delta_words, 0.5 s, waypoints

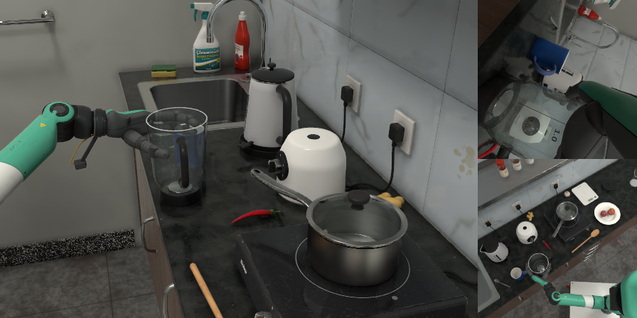R -140 554 1185, 91 18 -36, 37 -1 93, 119, tips 22 -12 150, 30 135 148, 6 135 150. Camera 1544, 0 45 89, 100 0 0

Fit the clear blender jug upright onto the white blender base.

R up 18 close 7t500517503i500490503m500491502
